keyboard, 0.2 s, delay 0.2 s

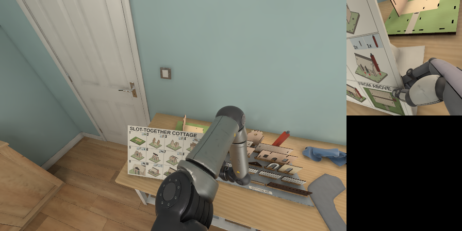R 141 632 286, -91 39 -10, 12 49 86, 0, tips 13 34 104, 20 44 106, 4 44 104, -9 36 47. Base. Head -75 40. Camera 713, 0 64 76, 100 0 0

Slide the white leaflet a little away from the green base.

> d2 s5 e1
